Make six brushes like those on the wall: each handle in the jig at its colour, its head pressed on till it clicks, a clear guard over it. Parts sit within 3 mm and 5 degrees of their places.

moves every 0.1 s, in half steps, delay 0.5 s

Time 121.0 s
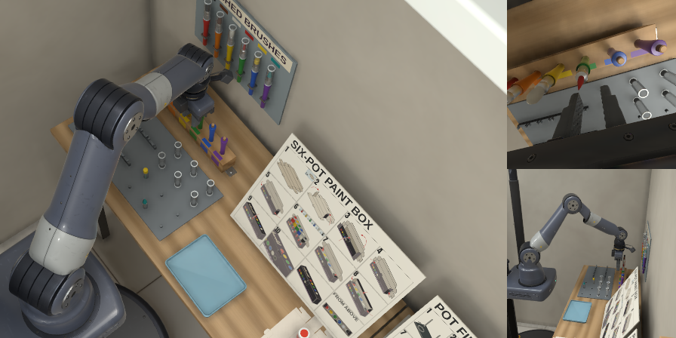C563 R497847455500600500565500424026e463740394

R461520457
R478510474
R490504488
R496502494
R499500497
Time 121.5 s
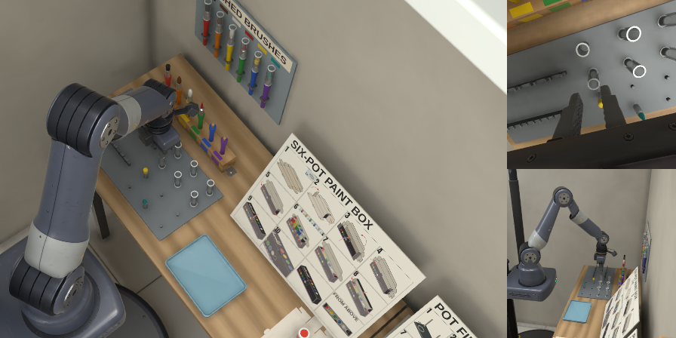C563 R478855436500600500565500424026e455732386

hold
hold
hold
hold
hold
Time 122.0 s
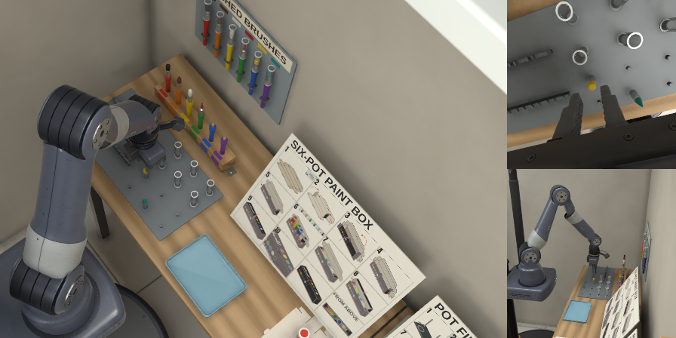C563 R472858429500600500565500424026e453730384

hold
R501508498
R501520498
R501538498
R501552498
R501552498
R501540498
R499526497
R498516499
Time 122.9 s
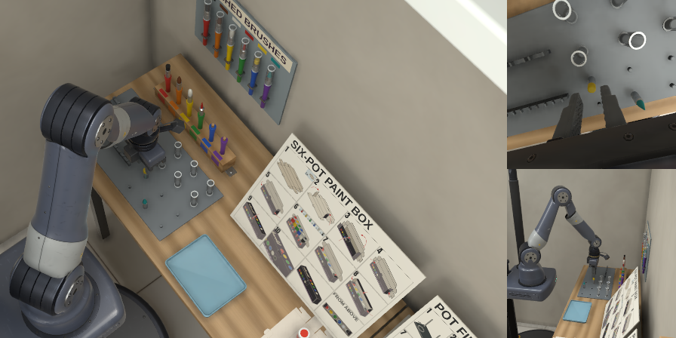C563 R472861429500600500565500424026e453731386

R500508500
R501502498
hold
R501498498500500500474
hold
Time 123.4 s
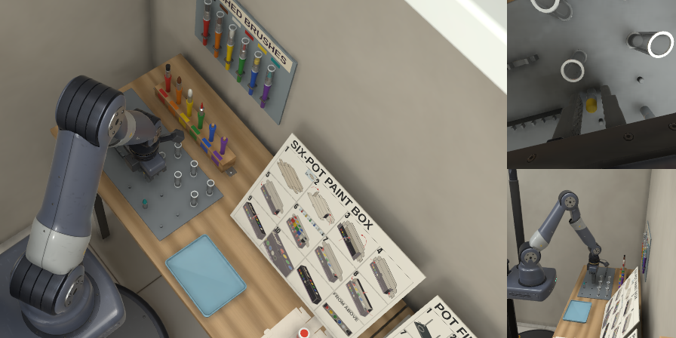C563 R472872429500600500565500424026e457738394

hold
hold
hold
hold
R499498497
R499488497
